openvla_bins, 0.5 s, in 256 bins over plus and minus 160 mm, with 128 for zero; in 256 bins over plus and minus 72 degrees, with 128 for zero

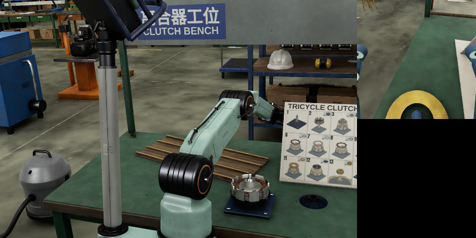R 611 61 1711, 95 33 2, -24 74 -63, 142, tips 0 -82 147, 71 41 147, -71 41 147. Base. Camera 772, -7 -94 -34

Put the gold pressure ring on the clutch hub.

109 130 138 129 126 142 255 128 128 128 128 128 128 128 128 128 128 128 128
